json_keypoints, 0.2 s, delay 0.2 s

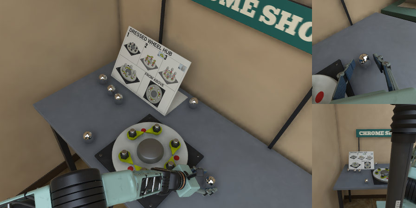R 711 -279 51, 72 -29 -63, -37 -93 0, 69. Base. Camera 236 -403 951, 50 45 -74, 71 -70 6
{"arm": {"points": [624.9, -244.1, 126.7, 727.6, -237.6, 50.9, 695.0, -319.9, 51.2]}, "base": [0.0, 0.0, 0.000]}

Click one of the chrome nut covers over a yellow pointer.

{"arm": {"points": [636.1, -248.1, 105.4, 739.0, -241.7, 29.8, 706.3, -324.0, 30.2]}, "base": [0.1, 0.0, 0.000]}
